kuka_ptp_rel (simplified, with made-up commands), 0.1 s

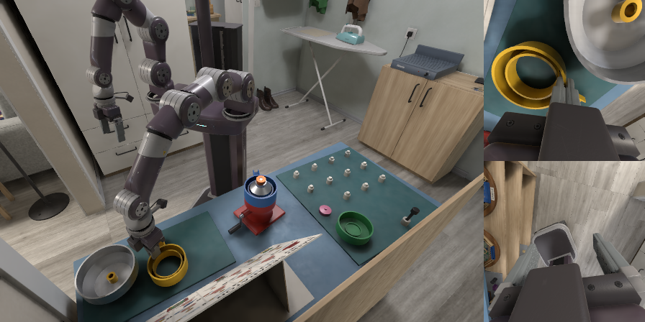R joints 12 -14 42 125 0 19 0, 310 -244 211, 14 -3 -99, -21 -98 0, 94. L joints -5 68 12 51 0 48 -4, 597 143 56, 1 0 -100, -16 -99 0, 4. Torso joints 716. Base. Camera 843 552 740, -70 -32 -64, -40 92 -1

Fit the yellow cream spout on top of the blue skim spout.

L: PTP_REL {A1 0.00, A2 -0.24, A3 0.02, A4 0.15, A5 0.00, A6 0.06, A7 0.00}
L: GRIP(0.4)
